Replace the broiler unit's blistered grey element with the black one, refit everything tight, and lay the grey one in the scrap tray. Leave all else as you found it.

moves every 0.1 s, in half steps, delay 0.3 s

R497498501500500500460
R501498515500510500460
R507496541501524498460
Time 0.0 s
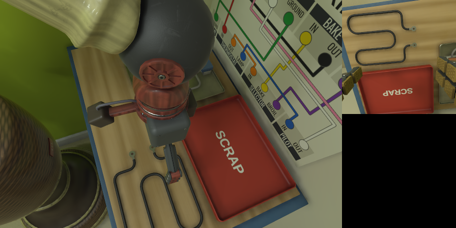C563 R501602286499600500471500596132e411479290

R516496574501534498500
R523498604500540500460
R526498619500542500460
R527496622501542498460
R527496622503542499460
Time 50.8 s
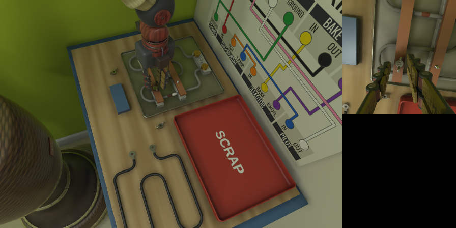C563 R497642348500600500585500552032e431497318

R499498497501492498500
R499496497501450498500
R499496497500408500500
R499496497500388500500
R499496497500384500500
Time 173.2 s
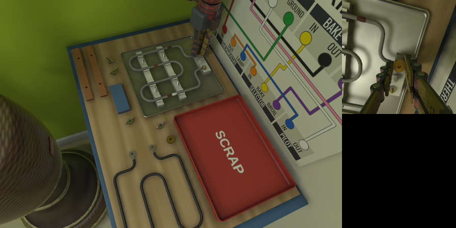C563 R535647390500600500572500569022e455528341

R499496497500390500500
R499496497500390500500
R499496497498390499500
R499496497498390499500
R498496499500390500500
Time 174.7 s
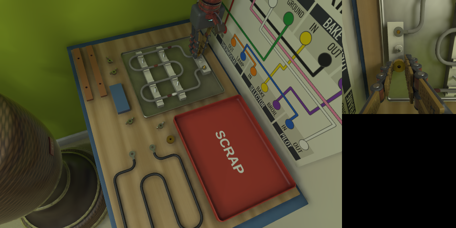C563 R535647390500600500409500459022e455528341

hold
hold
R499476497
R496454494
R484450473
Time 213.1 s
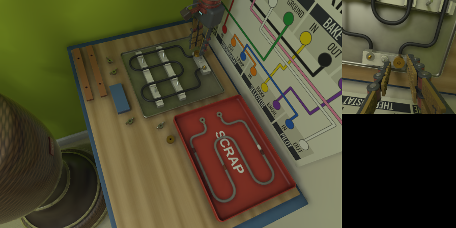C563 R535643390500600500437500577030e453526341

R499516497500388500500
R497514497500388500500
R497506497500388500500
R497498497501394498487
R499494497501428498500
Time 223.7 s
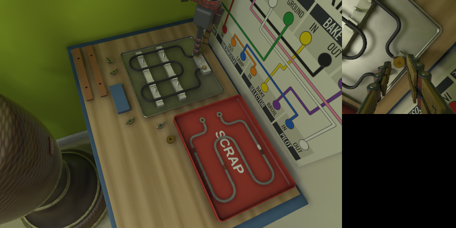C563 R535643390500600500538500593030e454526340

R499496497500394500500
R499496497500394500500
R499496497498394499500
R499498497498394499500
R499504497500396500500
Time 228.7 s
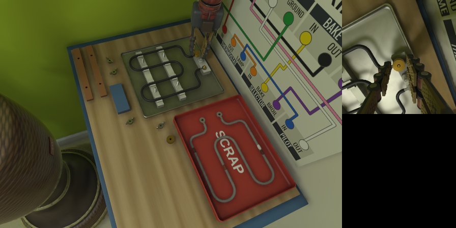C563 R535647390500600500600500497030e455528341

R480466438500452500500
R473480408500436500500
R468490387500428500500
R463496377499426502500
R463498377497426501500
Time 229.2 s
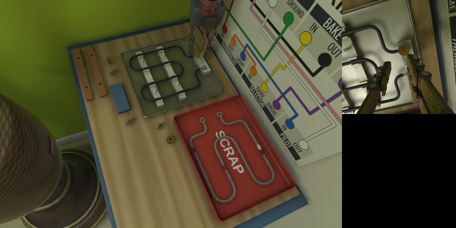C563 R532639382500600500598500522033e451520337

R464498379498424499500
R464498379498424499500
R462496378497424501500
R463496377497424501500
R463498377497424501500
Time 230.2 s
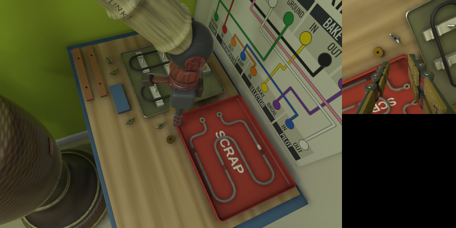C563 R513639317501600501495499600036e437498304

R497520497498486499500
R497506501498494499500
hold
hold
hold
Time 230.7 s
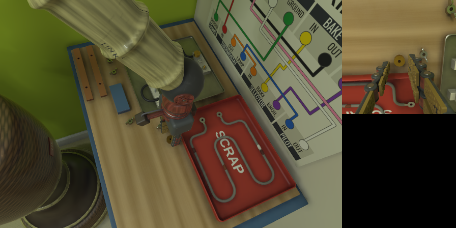C563 R510647307500600501464500593036e439500298

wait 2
R498498499
R499498502
hold
R497498501
hold
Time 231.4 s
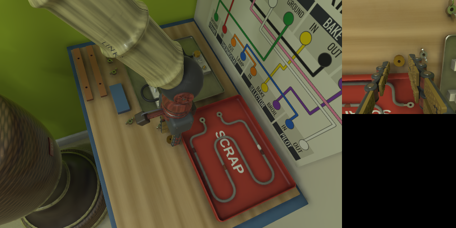C563 R510647307500600500463500593036e439500299

hold
R497508497
R497518497
R497524497
R498520499500500500479
R498514499
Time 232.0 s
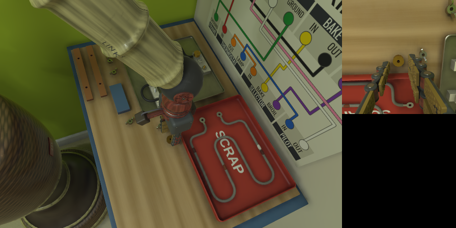C563 R510648307500600500463500593036e440501299

R498506499
hold
hold
hold
hold
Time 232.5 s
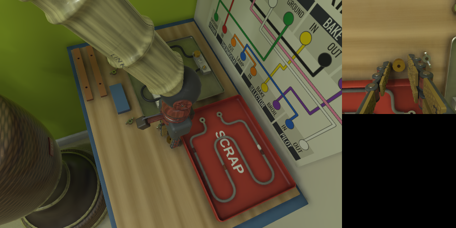C563 R510654307500600500463500593031e442503299

hold
R498496499500500500490
hold
hold
R498474499
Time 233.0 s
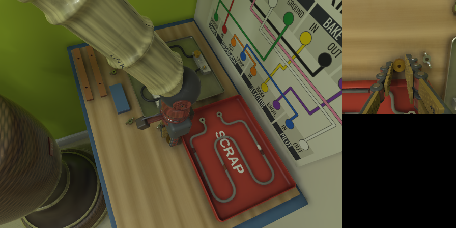C563 R510654307500600500463500593022e442504299

R499450502500504500500
R507434517500516500500
R516432538500528500500
R535446570500538500500
R548466598500542500500
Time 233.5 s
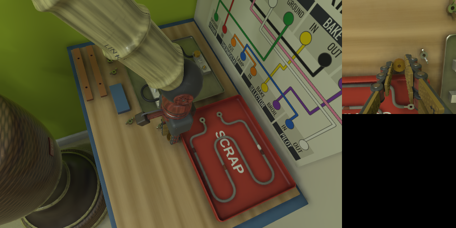C563 R510647308500600500465500594022e440501299

R555484613500544500500
R557492616503546499500
R555496615503546499500
R554494612503544499500
R554496612503544499500
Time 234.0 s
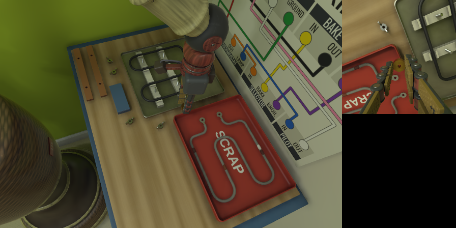C563 R522637331499600499502501600022e441501309

R554496610503544497500
R552498605503544497500
R546500593503540499500
R531512557503528499500
R515520524503518497500
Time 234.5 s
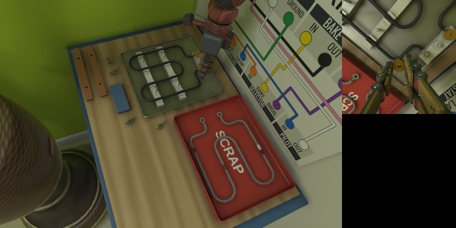C563 R537637362499600499543501590022e452514324

R503514503
R501502498
R499498497500500500500
hold
hold
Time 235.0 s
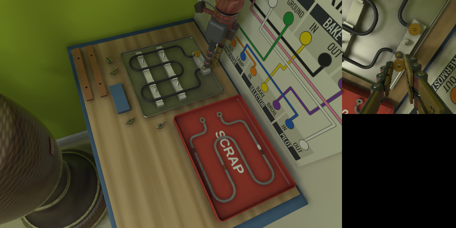C563 R543641374500600500559500581022e457524332

hold
hold
hold
R498494495
R498494495
hold
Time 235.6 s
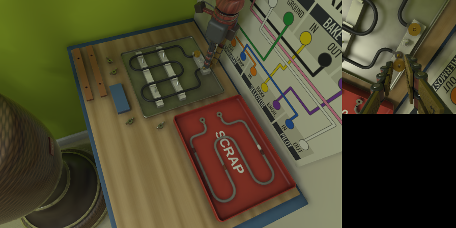C563 R543641374500600500559500581022e457525332

hold
R489500502
R481502510
R485508507
R491514501
R497514497
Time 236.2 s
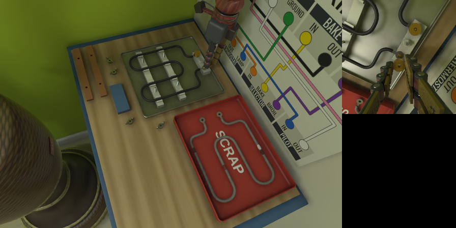C563 R543641374500600500559500581022e457524332

R499508496
R499506497
R497510497
hold
hold
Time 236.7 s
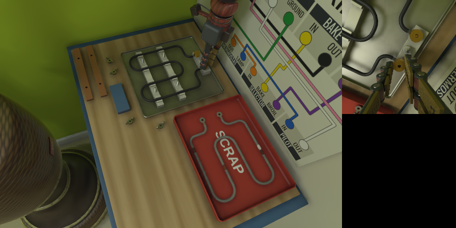C563 R541645375500600500559500581022e457525333

hold
R499496497500550500500
R499496497500598500500
R499496497501616498500
R499496497501618498500
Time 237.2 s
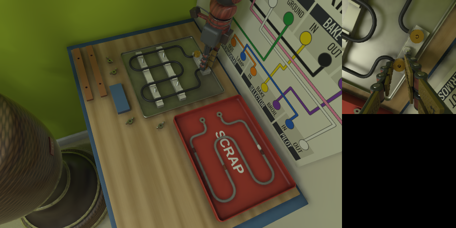C563 R541647375500600500559500581022e457526333

R499496497502618501500
R499496497503618499500
R499496497501618498500
R499496497500610500500
R499496497500574500500
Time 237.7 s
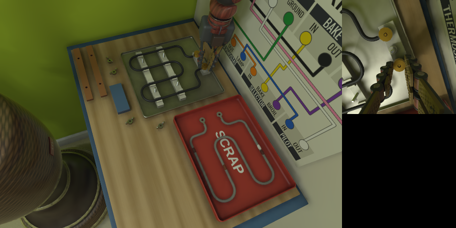C563 R541647375499600500600500492022e457527333

R499496496500536500510
R499496496500512500508
hold
hold
hold
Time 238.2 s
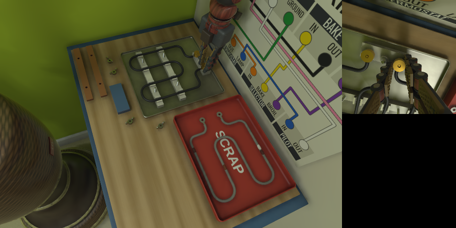C563 R541647375500600500564500423022e457527333

hold
R496494499
R496480499
R498468499500492500500
R499472497501452498500
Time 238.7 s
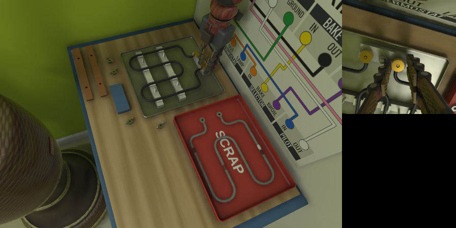C563 R541647375500600500563500423030e458527333

R497490497500408500500
R497506497500386500500
R501512498500382500500
R499516497498382499500
R499514497498382499500
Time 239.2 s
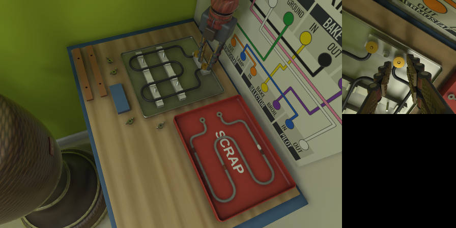C563 R541643375500600500586500449030e456524333

R497506497500382500500
R497498497500390500487
R499494497500426500500
R499496497500464500500
hold
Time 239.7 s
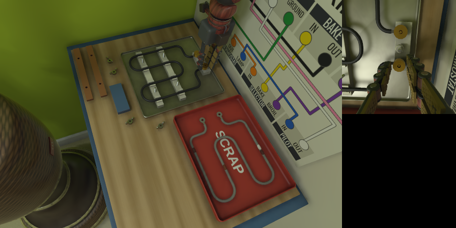C563 R541647375500600500584500554030e457526333

hold
hold
hold
hold
R497496497500500500493
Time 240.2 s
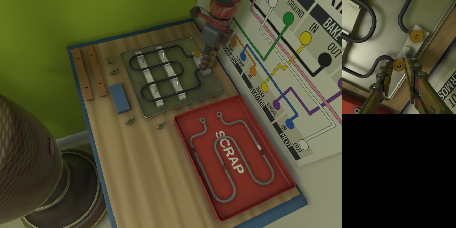C563 R541647375500600500560500580023e457526333

R497496497500500500504
hold
hold
R497496497500548500500
R497496497500598500500
R497496497502616501500
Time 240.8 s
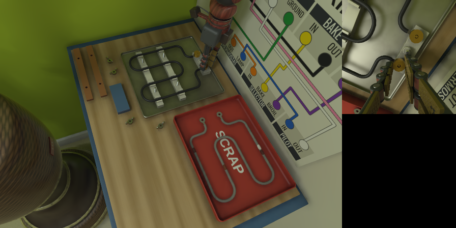C563 R541647375500600500560500580022e457526333

R497496497502618501500
R499496497500618500500
R499496497500618500500
R499496497500618500500
R499496497501610498500
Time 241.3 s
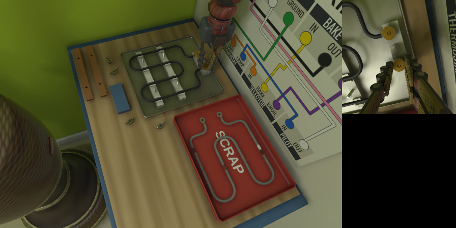C563 R541647375500600500600500503022e457526333

R499496497501574498500
R499496497500536500510
R499496497500512500508
hold
hold
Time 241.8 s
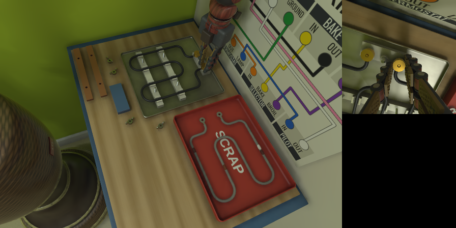C563 R541647375500600500566500425022e457526333

hold
hold
R499492497
R499480497
R498468499500492500500
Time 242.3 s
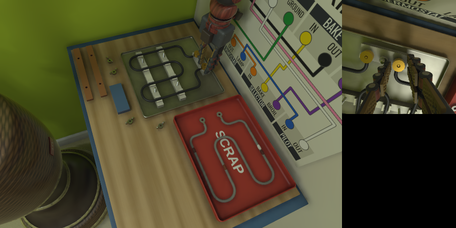C563 R541647375500600500564500423032e457527334

R497474497500452500500
R497492497500408500500
R497506497500386500500
R499512497500382500500
R499514497500382500500
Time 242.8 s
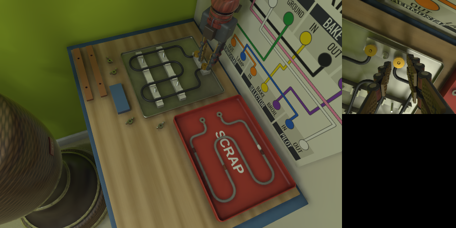C563 R541642375500600500581500441030e456524333

R499514497500382500500
R499506497500382500500
R497500497500390500487
R497494497500426500500
R497496497500466500500
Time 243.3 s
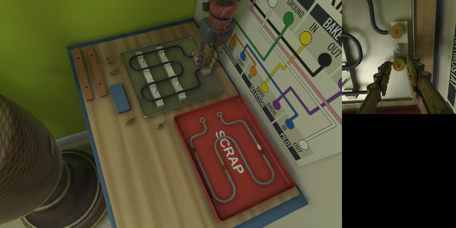C563 R541647375500600500584500554030e457526333

R499496497500488500500
hold
hold
hold
hold
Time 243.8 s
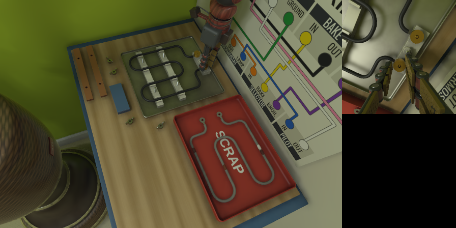C563 R541647375500600500559500581023e457526333

R499496497500502500493
R499496497500502500504
hold
hold
R499496497501548498500
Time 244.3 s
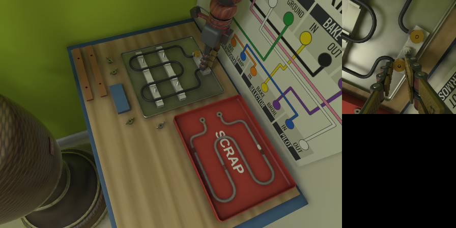C563 R541647375500600500560500580022e457527333

R499496497501598498500
R499496497500616500500
R499496497502616501500
R499496497501618498500
R499496497501618498500
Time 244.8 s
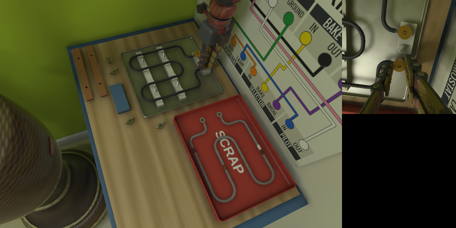C563 R541647375500600500589500545022e457526334

R499496497500618500500
R499496496500610500500
R499496496501574498500
R499496496501536498510
R499496496500512500508
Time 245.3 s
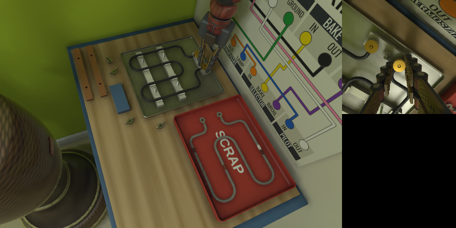C563 R541647375499600500581500441022e457527334

R499496496500502500500
hold
hold
R496496499
R496492499
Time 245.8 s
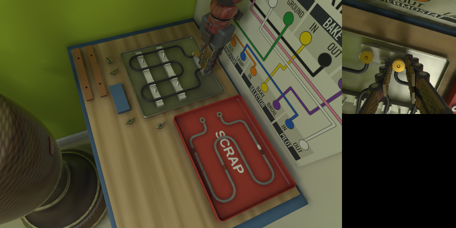C563 R541647375500600500563500423030e458527333

R496480499
R499468497500492500500
R499474497500452500500
R499492497500408500500
R497506497500386500500
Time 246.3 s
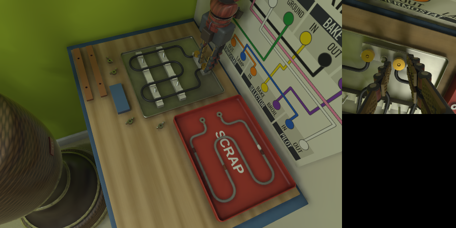C563 R541643375500600500565500424030e456525333

R499512497500382500500
R499514497500382500500
R499514497500382500500
R497508497500382500500
R497500497500390500487
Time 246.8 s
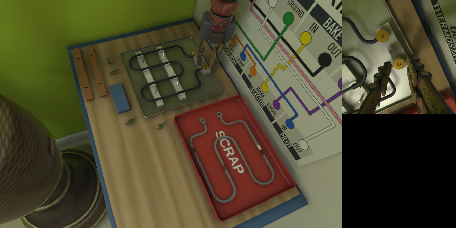C563 R541645375500600500600500502030e457525333

R499494497500426500500
R499494497500466500500
R499496497501488498500
hold
R497496497500500500500
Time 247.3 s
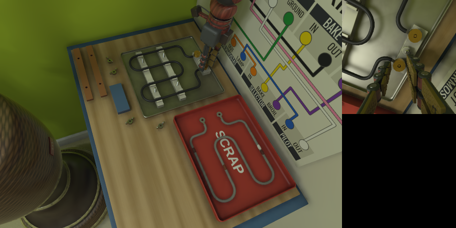C563 R541647375500600500562500579030e457527333

hold
hold
hold
hold
R499496497500548500500
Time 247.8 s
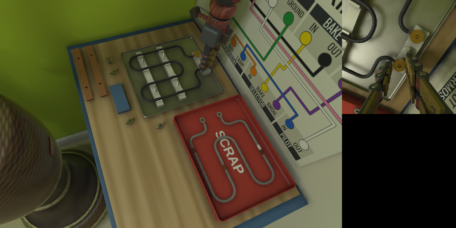C563 R541647375500600500559500580023e457526333

R499496497500598500493
R499496497500616500504
R499496497501618498500
R499496497501618498500
R499496497503618499500
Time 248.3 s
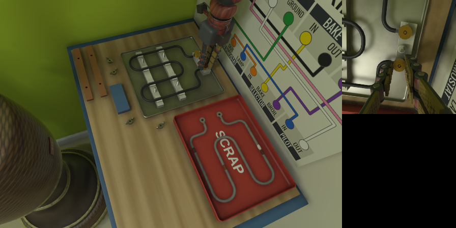C563 R541647375500600500589500545022e457527334

R499496496503618499500
R499496496500610500500
R499496496500574500500
R499496496500536500510
R499496496500512500508
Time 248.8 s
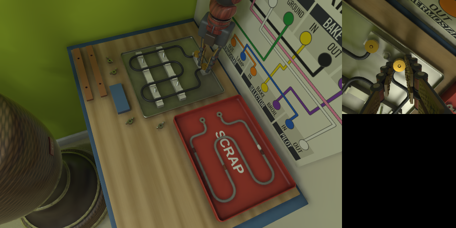C563 R541647375500600500581500441022e457526333

hold
hold
R496494499
R496480499
R499468497500492500500
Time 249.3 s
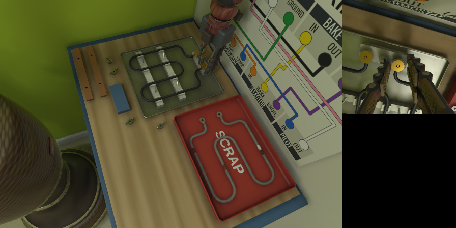C563 R541647375500600500563500423031e458527333

R499472497500452500500
R497490497500408500500
R497506497500386500500
R499512497500382500500
R499516497500382500500
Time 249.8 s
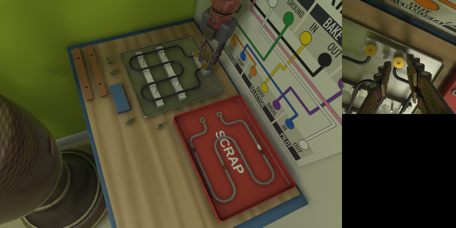C563 R541642375500600500580500441030e456524333

R499514497500382500500
R499508497500382500500
R499498497501390498487
R497496497501426498500
R497494497500466500500
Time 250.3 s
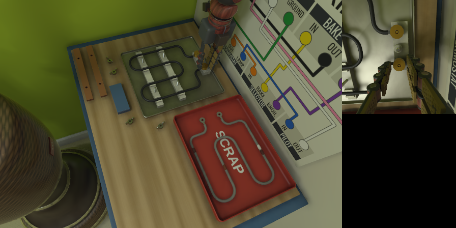C563 R541647375499600500589501545030e457526333

R499496497500488500500
hold
hold
hold
hold
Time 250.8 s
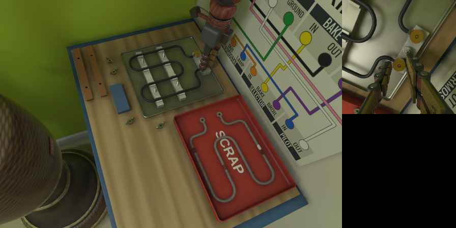C563 R541647375500600500559500581026e457526333

R499496497500500500493
R499496497500500500504
hold
hold
hold
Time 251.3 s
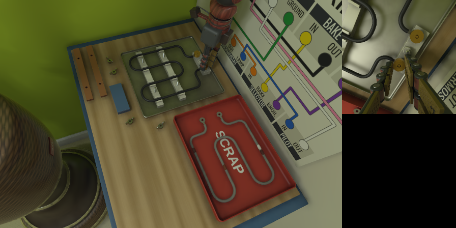C563 R541647375500600500559500581022e457526333

hold
R498496499
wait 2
R498496499500550500500
R499496497500598500500
R499496497500616500500
R499496497502618501500
R499496497503618499500
R499496497501618498500
R501496498500618500500
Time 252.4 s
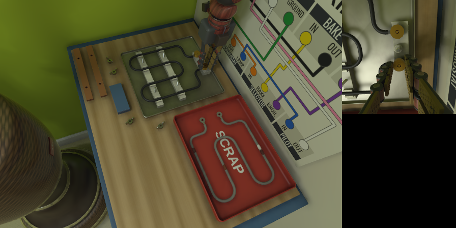C563 R541647375500600499597500525022e457527334

R501496498500612500500
R501496498501576498500
R501496498501534498510
R501496498501512498508
hold
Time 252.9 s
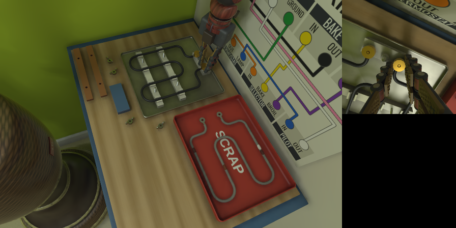C563 R541647375499600500567500426022e458527334

hold
hold
hold
R495494496
R497480497
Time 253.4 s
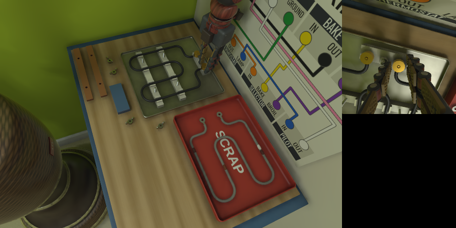C563 R541647375500600500563500422030e458527334

R497468497500492500500
R499472497500454500500
R497490497500414500500
R499504497500396500500
R499510497500394500500
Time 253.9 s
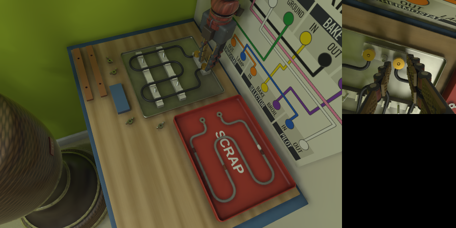C563 R541643375500600500568500427030e457525333

R499514497500394500500
R497516497498394499500
R497510497498392499500
R499502497500398500487
R499496497500432500500
